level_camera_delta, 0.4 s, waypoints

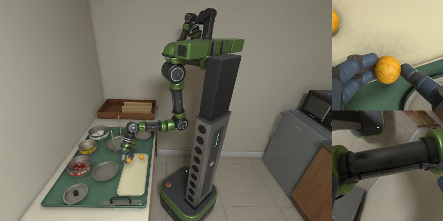R 237 183 1383, 0 100 0, -66 0 75, 126, tips 0 -75 146, 12 74 147, -12 74 147. L -232 827 801, 0 100 0, -44 0 -90, 27, tips 0 23 145, 12 -21 147, -12 -21 147. Base. Camera 1697, 2 48 88, 100 -3 0

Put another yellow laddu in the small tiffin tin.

R499500500500500500500 L357458489491488502485t500497499i500503500m500503500 B500500500
